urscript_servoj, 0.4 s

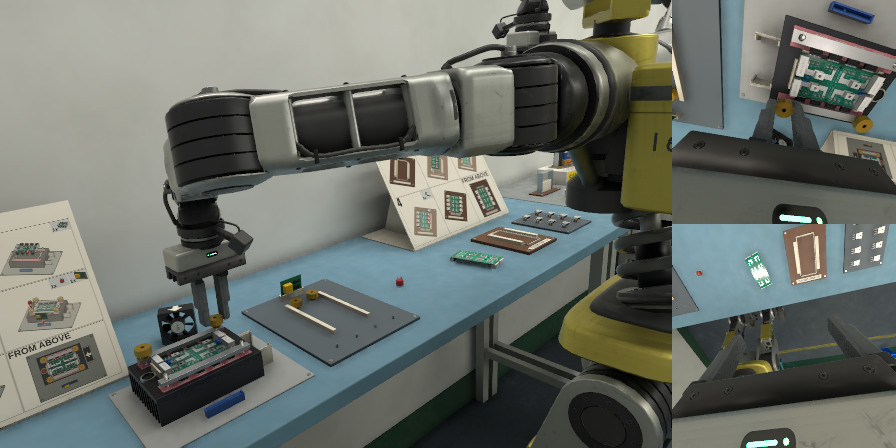R joints -6 120 33 123 -51 93 -136, 298 -286 361, 0 0 -100, 0 -100 0, 110. L joints 88 66 -105 89 89 -73 23, 449 398 82, 1 0 -100, 0 100 0, 23. Torso joints 431. Base. Camera -232 709 428, 73 -62 -28, -66 -75 -7
servoj([-0.0995, 2.0907, 0.5794, 2.1414, -0.8916, 1.6316, -2.3673]) # right
rq_move(0) # right
servoj([1.5339, 1.1583, -1.8350, 1.5580, 1.5542, -1.2687, 0.4004]) # left
rq_move(203) # left
set_torso([0.431])
set_base([0.000, 0.000, 0.0000])

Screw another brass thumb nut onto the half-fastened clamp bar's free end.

servoj([-0.1007, 2.0950, 0.5818, 2.1375, -0.8886, 1.6324, -2.3687]) # right
servoj([1.5423, 1.1560, -1.8504, 1.5523, 1.5665, -1.2606, -0.5738]) # left
rq_move(229) # left
set_base([0.000, 0.000, -0.0001])
